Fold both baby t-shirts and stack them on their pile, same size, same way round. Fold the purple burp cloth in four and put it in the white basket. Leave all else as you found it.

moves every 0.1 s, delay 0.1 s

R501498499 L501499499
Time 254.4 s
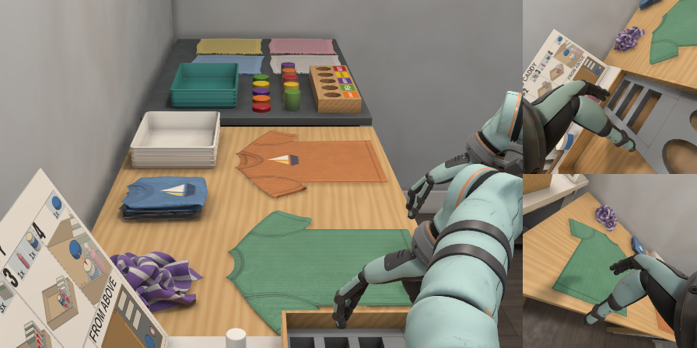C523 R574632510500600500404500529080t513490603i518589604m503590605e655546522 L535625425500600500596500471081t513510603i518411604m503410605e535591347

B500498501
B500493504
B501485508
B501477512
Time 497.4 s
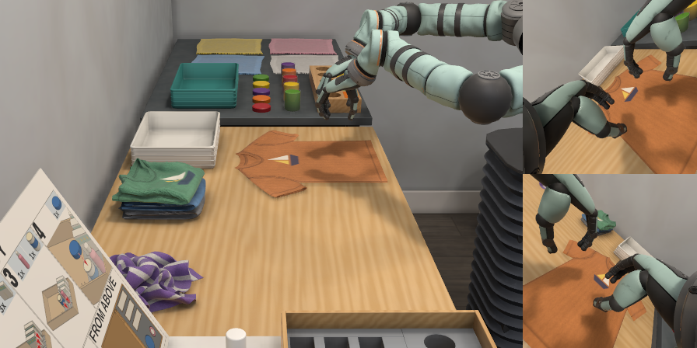C523 R548628657503598479401500485040t512513605i518565606m503566605e600593734 L546628632507598519595500467040t513487604i518434605m504434605e599593548

B478477500
B486485500
B494493500
hold
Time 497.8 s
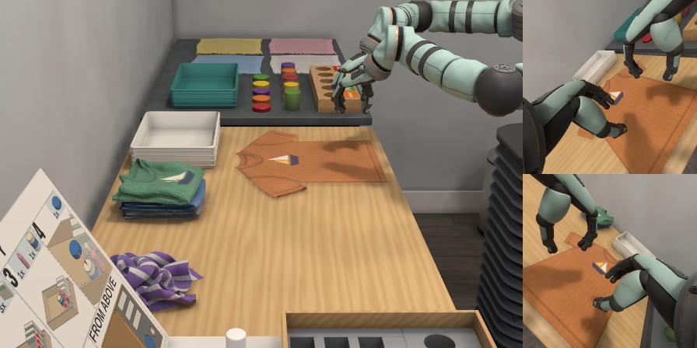C523 R556628665503598479401500485040t512513605i518565606m503566605e610593744 L554628641507598519595500467040t513487604i518434605m504434605e609593559

hold
hold
hold
hold
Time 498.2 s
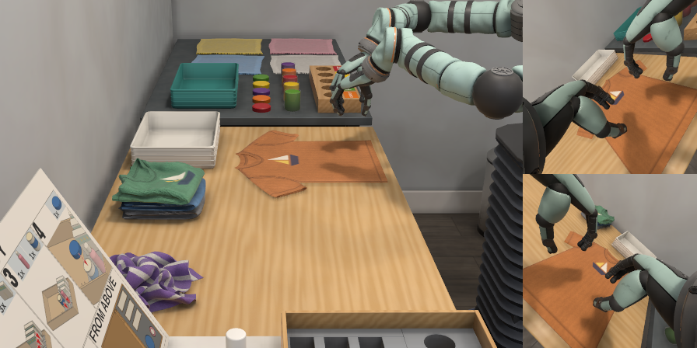C523 R555629664503598479401500485040t512513605i518565606m503566605e610593745 L553629640507598520595500467040t513487604i518434605m504434605e609593559

hold
hold
hold
hold
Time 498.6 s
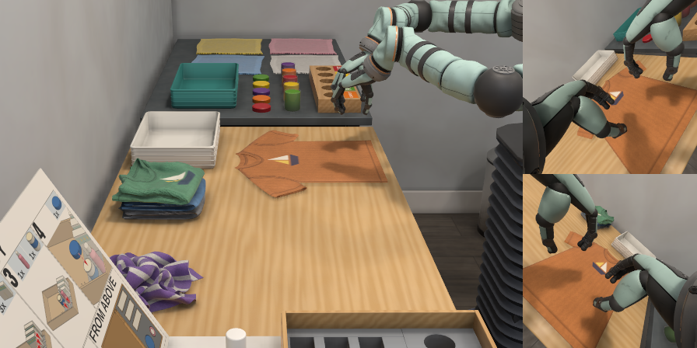C523 R556629665503598479401500485040t512513605i518565606m503566605e610593745 L554628641507598519595500467040t513487604i518434605m504434605e609593559

R507506507503500501500t500502500i500498500m500499500 L508507492497497501500t500499500i500501500m500501500
R513514514506501501500t500506500i500495500m500495500 L515515484494495502500t500495500i500504500m500505500
R515517517507501501500i500495500 L518517481494494502500
R514517517507501501500i500496500m500495500 L517518481494494501500t500495500i500504500m500505500
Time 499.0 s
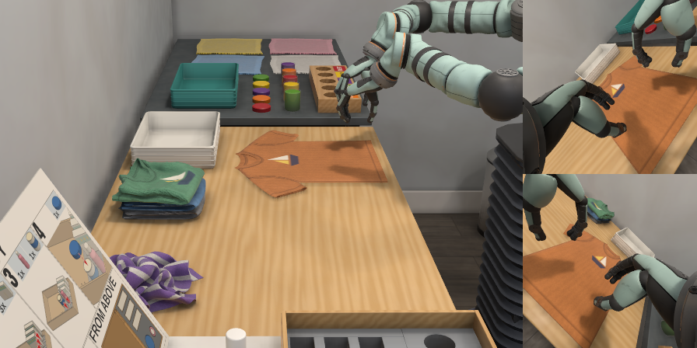C523 R559633669502599485401500485034t512516605i518562606m503563605e612594747 L557633636504599514596500472036t513485604i518436605m504437605e611593556

R514518516507501501500t501507499i500494499m500498500 L516519482493494501500t500499500i500500501m499500500
R514518516507501501500t500501500i500499500m500499500 L516518482493494501500t500491498i500505499m500502499
R514518516507501501500 L517518482493494501500t500499500i500501500m500501500
R513516516506501501500 L516517483493494501500t500494499i500505499m500503500
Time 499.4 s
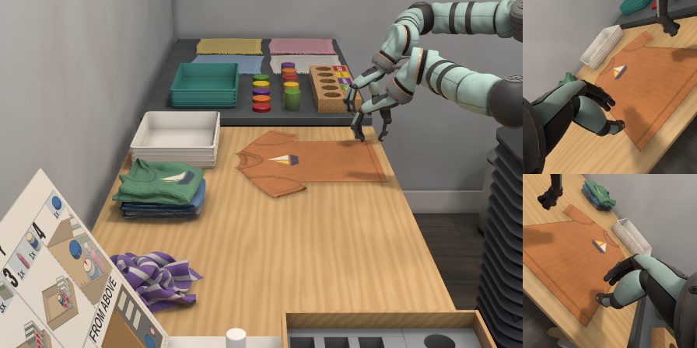C523 R565642676500600495401500487025t513521604i518558605m503560605e615596752 L564642627501600505598500481027t513479604i517440605m503440605e614595551

R509509509504500500500 L510509490t501487497i500509498m500505499
Lt500499500i500501500m500501500
Lt500506501i500497501m500498500
Lm500497501
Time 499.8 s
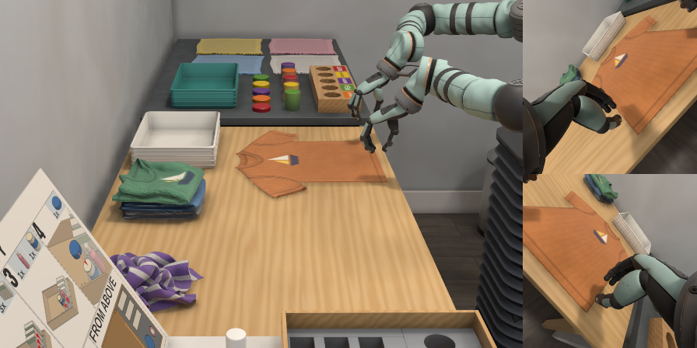C523 R568646680500600500401500487027t513520605i518559605m503560605e616597754 L567646623500600500599500485017t513473603i517445604m503443604e615596549

hold
hold
L501499500
hold
L500499499
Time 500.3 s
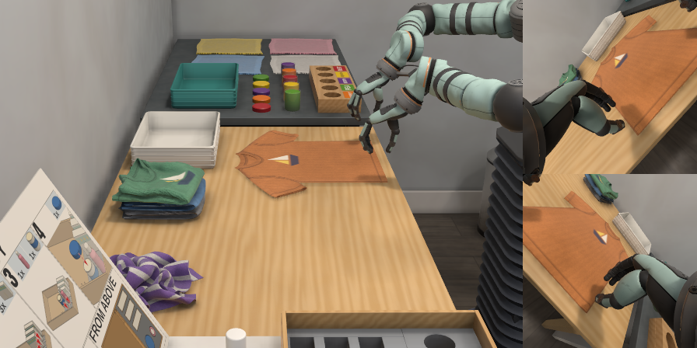C523 R568646680500600500401500487027t513519605i518559605m503560605e616597754 L567646623500600500599500485028t513481604i518441605m503441605e615596549

hold
hold
hold
R503497502500502503500t500494500i500506500m500505500 L505497500500498504500t500506500i500494500m500494500
R506496504499503507500t500489500i500511500m500511500 L508495500500497507500t500511500i500489500m500489500
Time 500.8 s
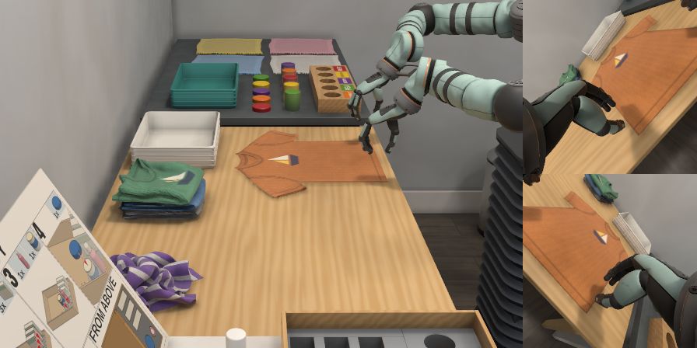C523 R567646680500600500401500487027t513519605i518559605m503560605e616597754 L567646623500600500599500485028t513481604i518441605m503441605e616596549

R508495504499504508500i500510500 L509495501500496508500i500490500
R508494504500504507500t500493500m500506500 L509495501501496508500
R507495503500503507500 L508495500501496507500
R507496503499503508500 L508495500501496507500m500499500
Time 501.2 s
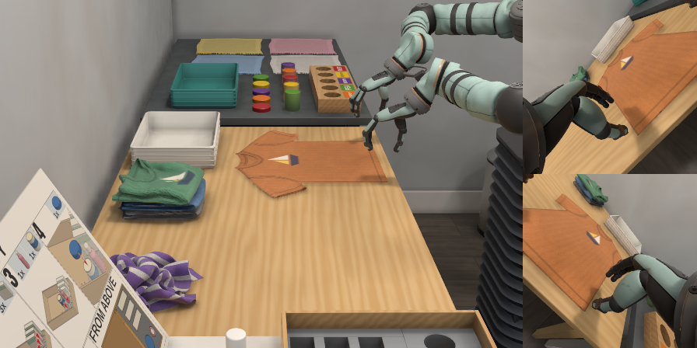C523 R570644682489599500401489492048t512510605i518570606m503570605e618598756 L570644623489599501599511491048t513491604i518430605m503430605e616597548

R506498502499502508500t500494500i500506500m500506500 L507498500500498508500t500506500i500494500m500494500
R506501501500501507500t500490500i500510500m500510500 L506501500500500508500t500510500i500490500m500490500
R506502500500500507500i500509500 L506502500500500507500i500491500m500491500
R505502500500500508500 L506502500501500507500
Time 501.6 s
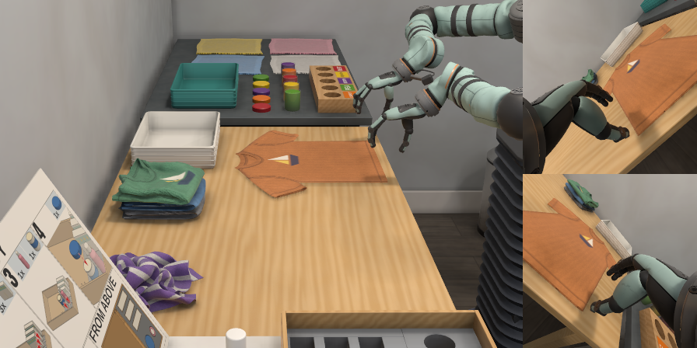C523 R572644682478598499403478496059t512504605i518575606m503575605e620600757 L572644623478597501597522494059t513496604i518425605m503425605e617600547

R505503500499500508500 L505502500501500508500
R506502500499500508500t500496500i500503500m500503500 L505503500500500508500t500502500i500498500m500498500
R505503500500500508500t500492499i500508499m500509500 L505504500500500507500t500507500i500493500m500493500
R505504500500500507500t500492499i500508499m500509500 L505504499500500507500t500509499m500491500
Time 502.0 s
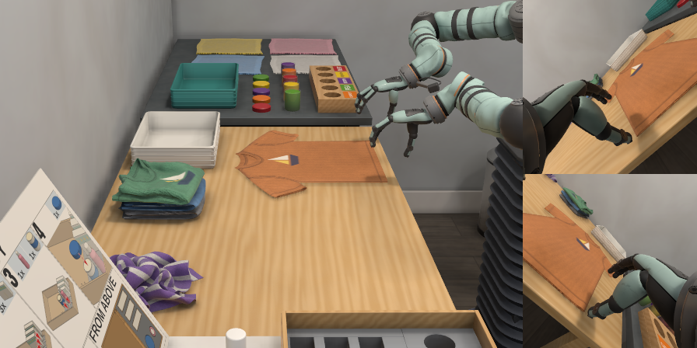C523 R573645682466594498406466496070t512498605i518581606m503581605e621605758 L573645623467594502594533494070t513502604i518419605m503419605e619604547

R505505500500500507500e503508500 L505504500500500508500i500494499e503508500
R505505500500500508500e503509500 L505505500500500508500e502509501
R505504500499500508500e503510500 L505504500501500508500
R504505500499500508500 L504505500501500508500
